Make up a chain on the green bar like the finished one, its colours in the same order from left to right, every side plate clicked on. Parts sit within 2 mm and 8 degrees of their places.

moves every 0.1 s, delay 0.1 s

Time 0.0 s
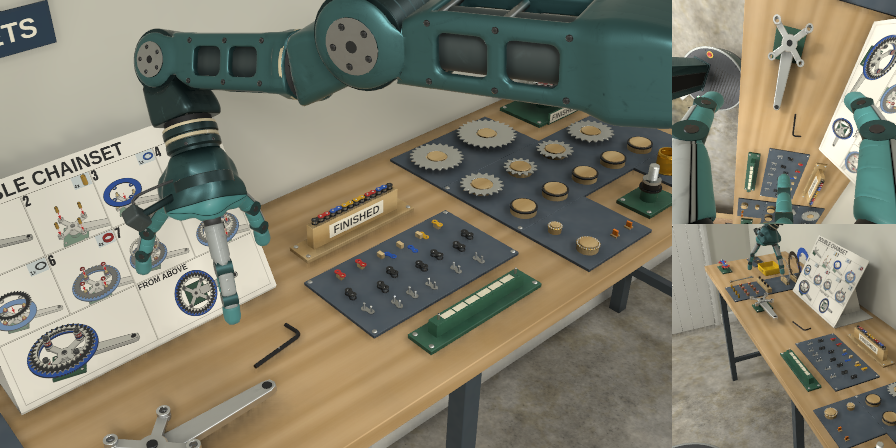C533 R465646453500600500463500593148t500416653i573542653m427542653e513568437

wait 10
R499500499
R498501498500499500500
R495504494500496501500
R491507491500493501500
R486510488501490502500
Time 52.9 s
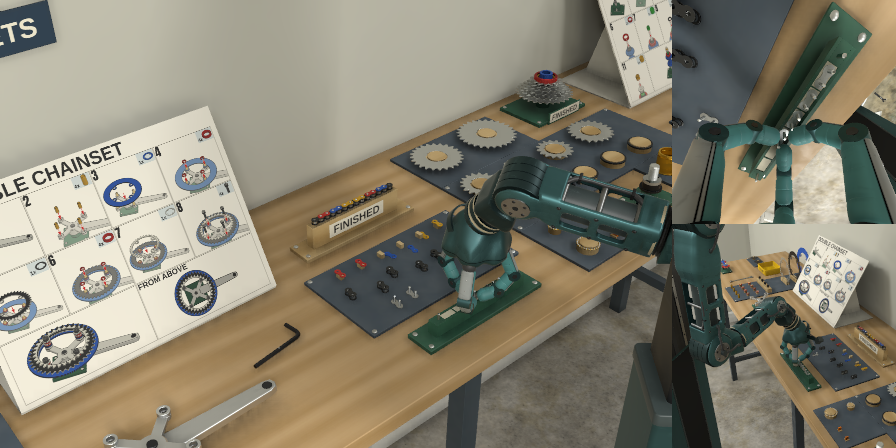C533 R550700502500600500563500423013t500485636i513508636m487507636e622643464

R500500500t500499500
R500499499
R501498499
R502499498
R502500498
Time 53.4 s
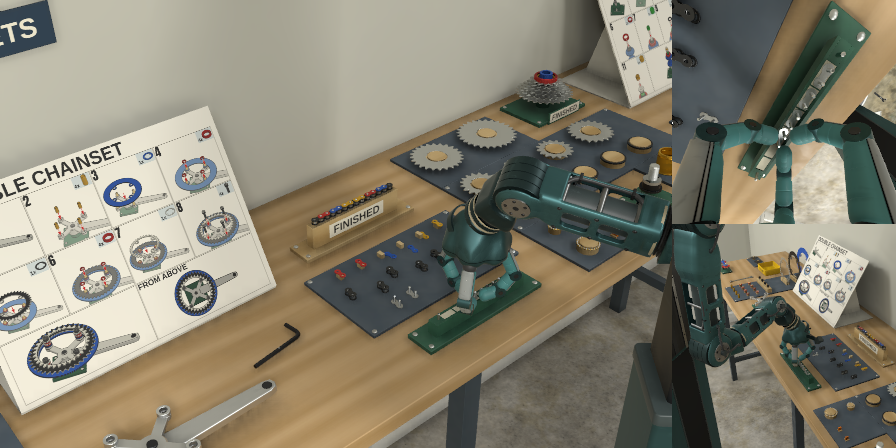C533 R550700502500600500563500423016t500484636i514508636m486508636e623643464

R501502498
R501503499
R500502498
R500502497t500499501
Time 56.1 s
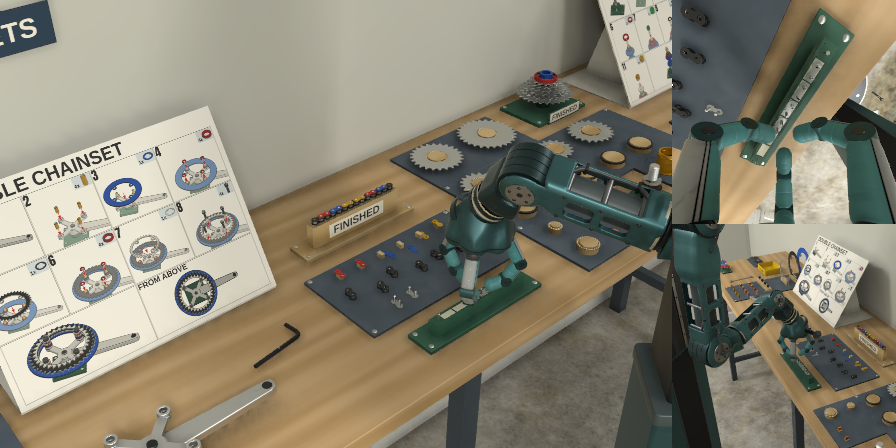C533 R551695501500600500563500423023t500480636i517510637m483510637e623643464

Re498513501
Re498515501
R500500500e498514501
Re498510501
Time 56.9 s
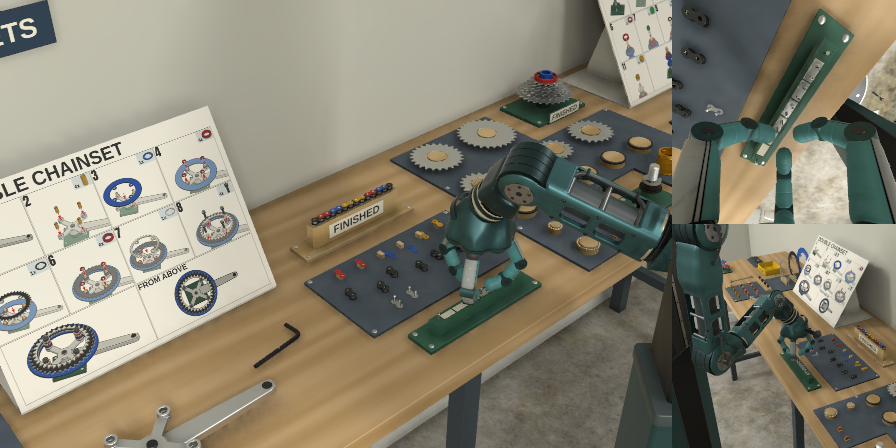C533 R551694501500600500563500423023t500480636i517510637m483510637e622651464

R499501501500501500500
R497500502500504500500
R492500504500511500500
R486500506500519500500
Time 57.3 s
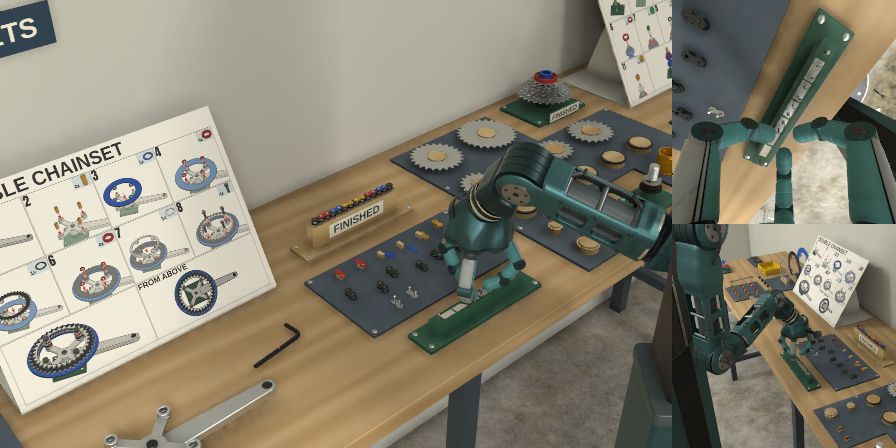C533 R550695501500600500560500420023t500480636i517510637m483510637e621651465

R479500509500528500500
R473501512500537500500
R467502516500545500500
R464504517500549500500
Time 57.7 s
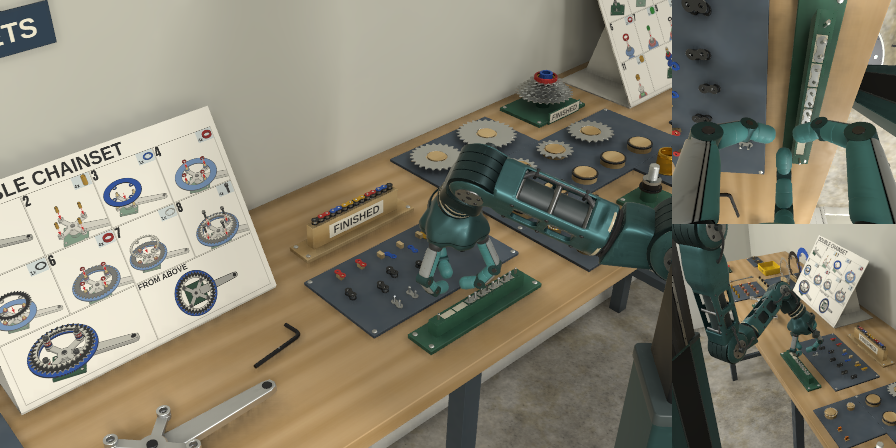C533 R540695506500600500517500402023t500480636i517510637m483510637e608650469

R462506518500551500500
R463508517500551500500
R468510516500546500500
R473511514501539500500
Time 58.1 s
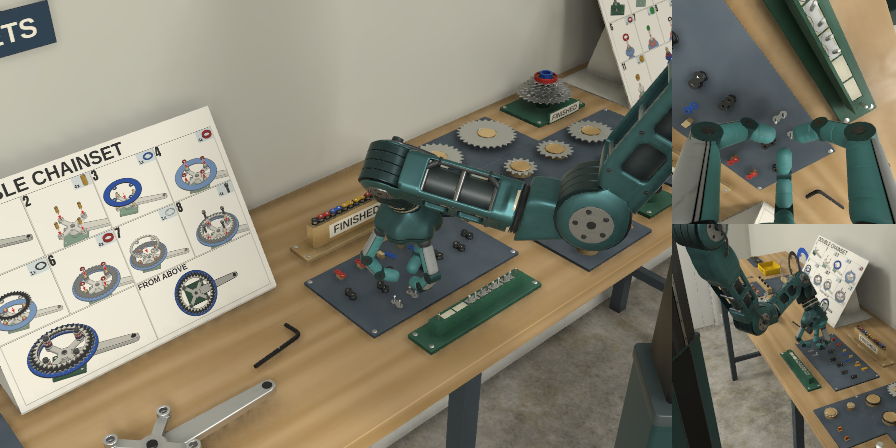C533 R523699514500600499440499420023t500480636i517510637m483510637e575639480

R480509510500530500500
R487507506500520500500
R494505503500511500500
R497503501500505500500
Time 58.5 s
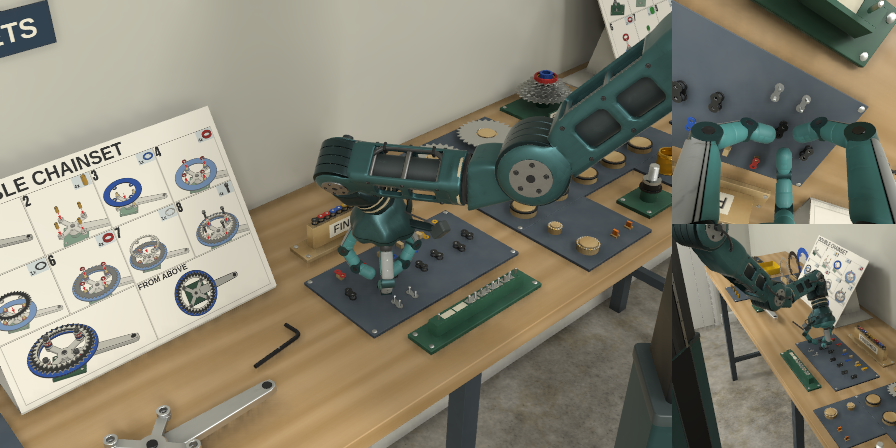C533 R516702517500600500417500444023t500480636i517510637m483510637e562629485

hold
hold
hold
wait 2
R501504500
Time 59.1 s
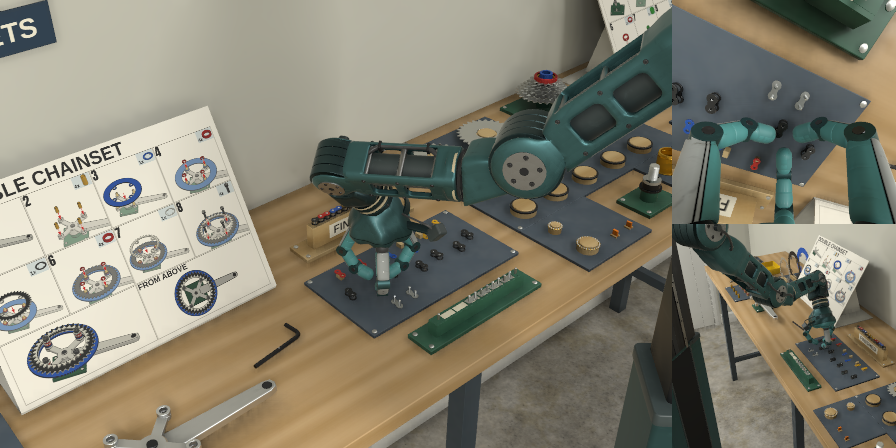C533 R516702517500600500417500445023t500480636i517510637m483510637e562629486

R501508500500501500500
R501509500
R501508500
R500506501
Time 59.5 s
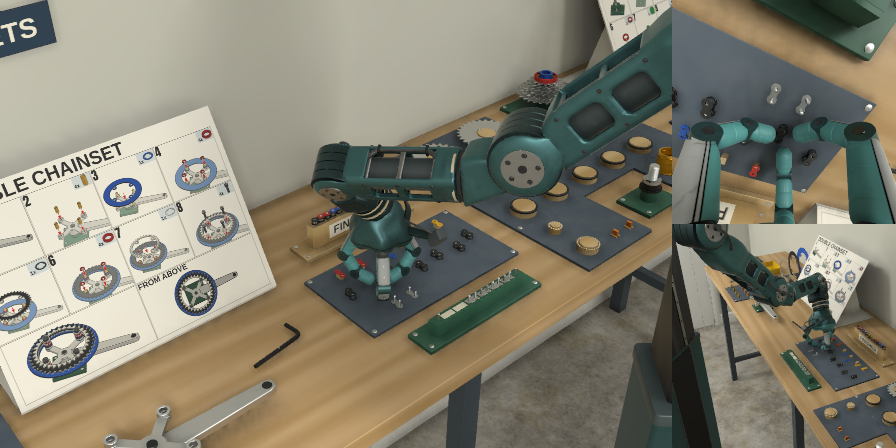C533 R516705517500600500416500446023t500480636i517510637m483510637e561628486

R500504501
hold
hold
Rt500503500i497498500m503499500
Rt500506500i496497500m504497500
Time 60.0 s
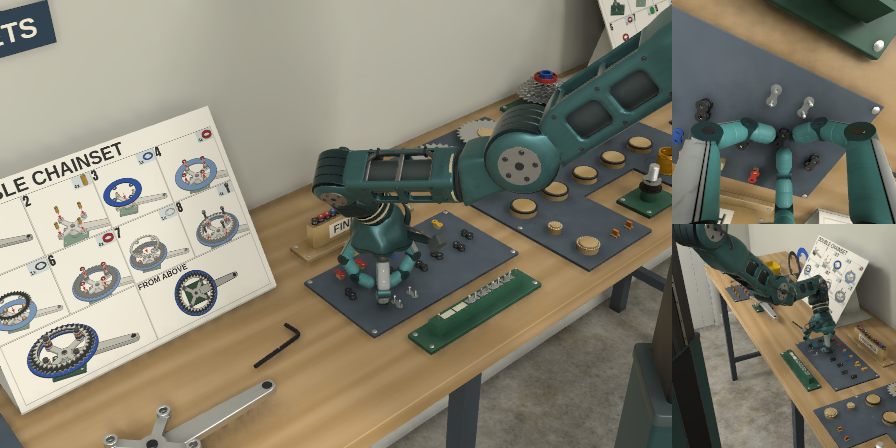C533 R516706517500600500416500446023t500480636i517510637m483510637e560627487

hold
Rt500504500i496497500m504497500
Rt500499500i496497500m502499500
Rt500500499i498499499m502499499
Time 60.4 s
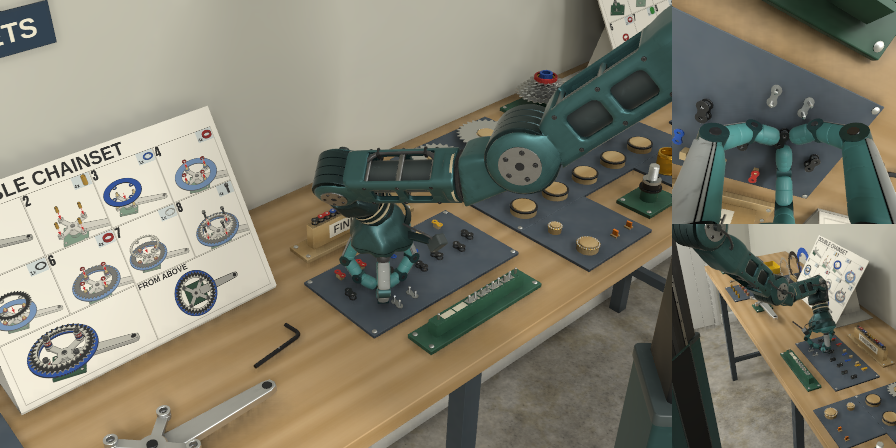C533 R516706517500600500416500446013t500486637i513508637m487508637e560627487

Rt500501499i498499498m502499498
Rt500503498m502499498
Rt500503499
hold
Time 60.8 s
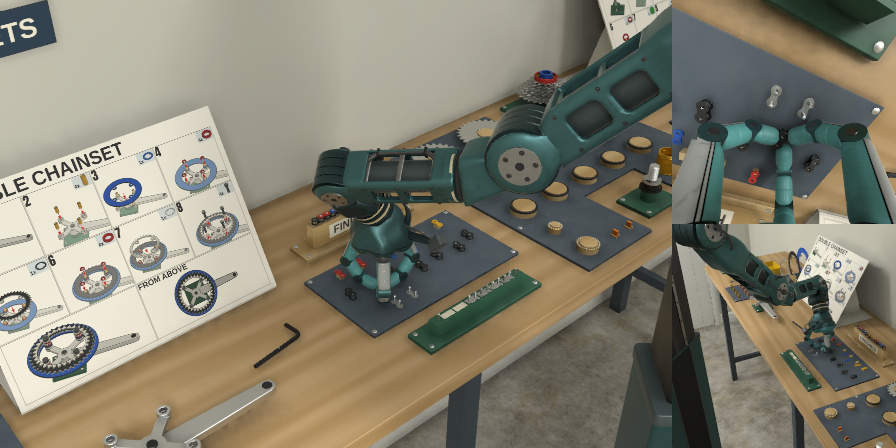C533 R516707517500600500416500446013t500485636i512507636m488507636e560627487

hold
R500498500
R500496500
R501493500500498500500
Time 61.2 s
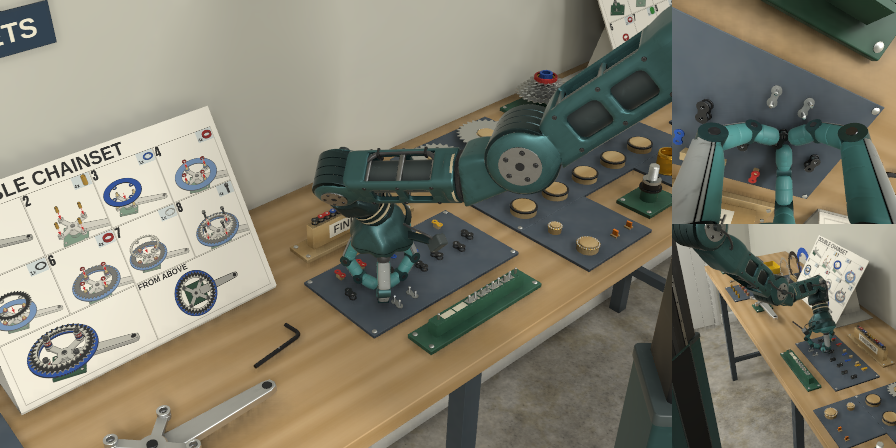C533 R516706517500600500416500446013t500485636i512507636m488507636e561628486

R504489500500495500500
R512487499500489500500
R521487499500481500500
R530488498500473500500
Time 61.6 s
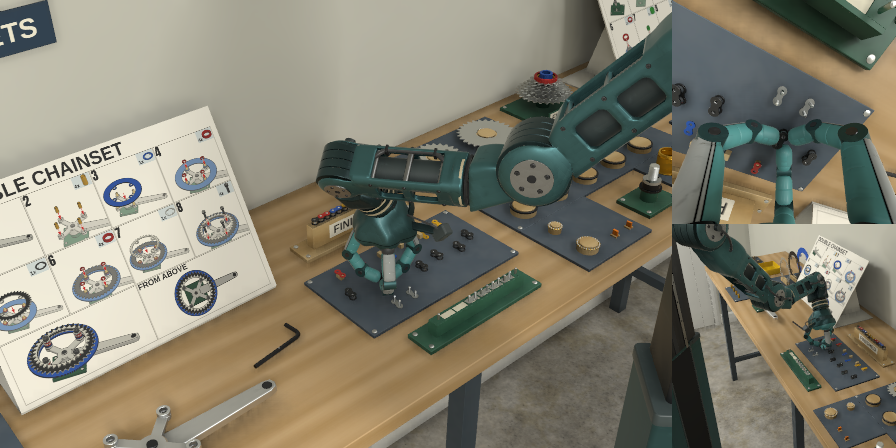C533 R518702517500600500421500439013t500485636i512507636m487507636e566632484

R538488498500466500500
R547490499500458500500
R554493499500451500500
R557496498500448500500i499498499m501498499
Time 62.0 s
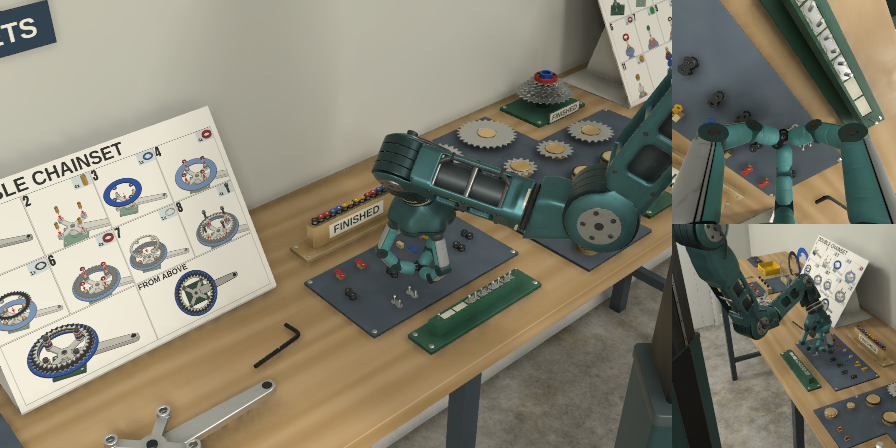C533 R534697516500600499459499409013t500485636i512507636m487507636e588646477

R556498498500449500500
R550500498501454500500i499498499m501498499
R542501499501460500500i499498499m501498499
R531501500501470500500i499498499m501498499
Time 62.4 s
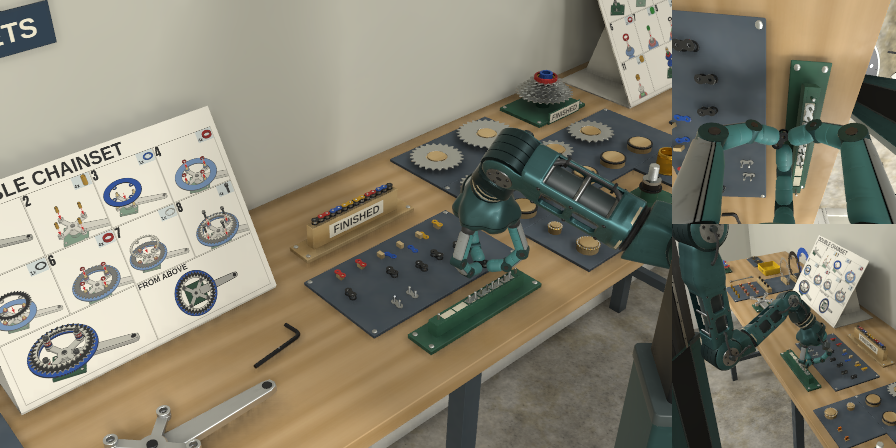C533 R557696516500600499531499405013t500485636i512507636m487507636e618651466

R521502500501480500500i499498499m501498499
R512502500500488500500i500498499m501498499
R505501500i500498499m501498499
Ri500498499m501498499
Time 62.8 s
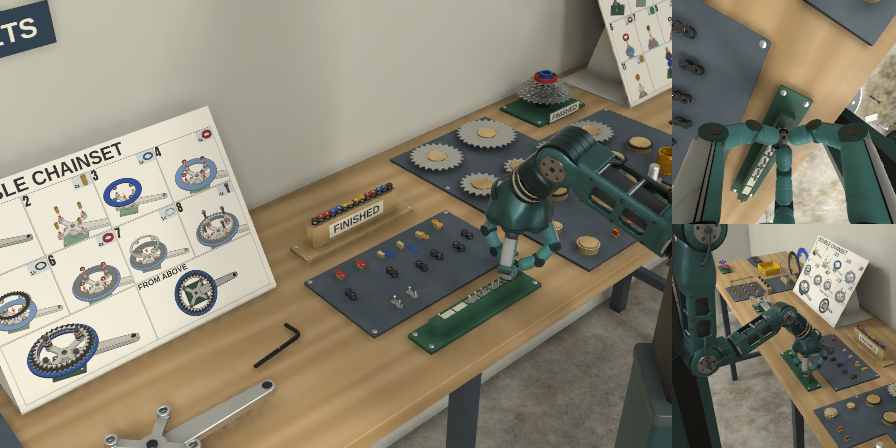C533 R567697516500600500561500421013t500485636i512507636m487507636e626650457

Ri500498499m501498499
Ri500498500m501498499
Ri500498500m501498499
Ri500498500m501498499
Ri499498499m501498499
